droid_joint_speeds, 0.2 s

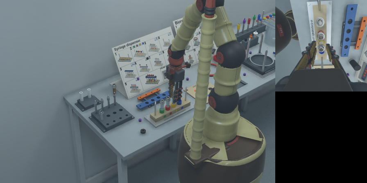R joints 7 -2 38 116 -1 27 -98, 418 -45 107, 0 -1 -100, 100 4 0, 35. Torso joints 271. Base. Camera -969 1108 1460, 67 -45 -59, -56 -83 -1

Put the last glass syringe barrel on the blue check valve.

[0.00, -0.14, -0.12, 0.05, 0.00, 0.21, 0.00, 0.73, 0.000, 0.000, 0.000, 0.00]
